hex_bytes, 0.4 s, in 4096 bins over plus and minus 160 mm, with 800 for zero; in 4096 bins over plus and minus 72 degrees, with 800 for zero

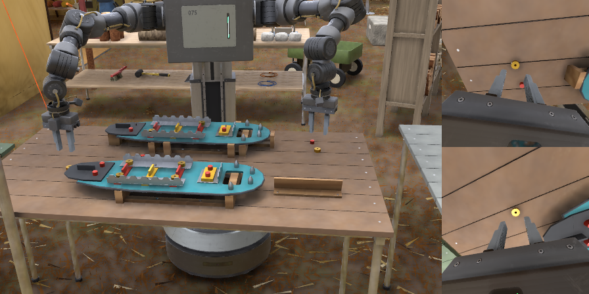R -539 648 1485, 0 100 1, 95 0 -30, 38. L 320 650 1575, 0 100 1, -90 0 44, 38. Base. Camera 734, -1 41 91, 100 3 0

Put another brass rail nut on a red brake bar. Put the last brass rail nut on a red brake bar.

8037FC855800800800A8380480284A7FC8077F8A6B800800800
